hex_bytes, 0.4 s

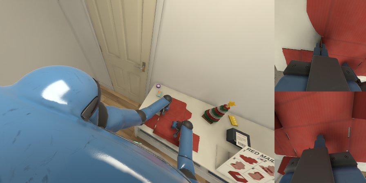R 335 896 248, -12 97 22, 87 21 -45, 0. L 253 873 404, 1 100 0, 88 -1 -48, 7. Base. Camera 912, 0 80 60, 100 0 0

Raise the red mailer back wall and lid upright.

800800800800800800FFF7577FB79680780A801FFF800800800
